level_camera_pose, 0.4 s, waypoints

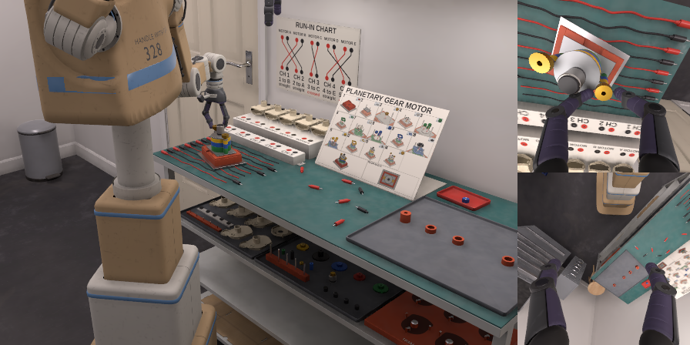R 28 170 1196, 0 100 0, 14 0 99, 126, tips 0 -74 146, 0 74 147. L -163 690 2016, 0 100 1, -81 0 58, 30, tips 0 24 146, 0 -23 147. Base. Camera 809, 0 40 92, 100 1 0
R507543549500600500514500599126t500500500i500500500 L459673754500600501419500558030t500500500i500500500 B500500500

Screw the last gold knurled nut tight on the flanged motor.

L459672753500600501418500558030
